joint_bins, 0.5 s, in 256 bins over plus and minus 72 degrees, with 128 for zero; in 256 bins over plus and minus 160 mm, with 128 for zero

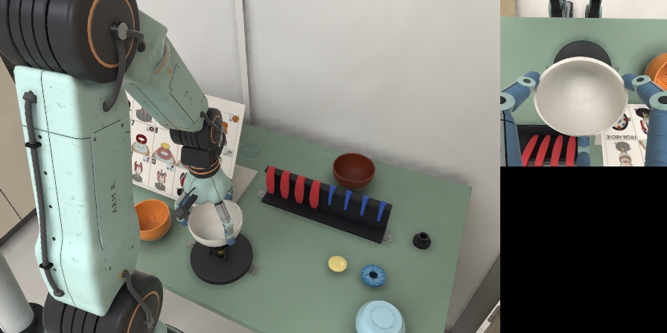R joints -13 4 140 -4 29 -50, 279 68 947, 0 0 -100, 40 92 0, 112, tips 0 -68 148, 53 30 147, -55 32 147. Torso joints 276. Base. Camera -131 -339 1646, 58 42 -70, 54 -84 -6

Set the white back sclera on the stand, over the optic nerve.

128 130 129 128 125 128 175 128 128 128 128 128 128 127 128 128 128 128 128 128
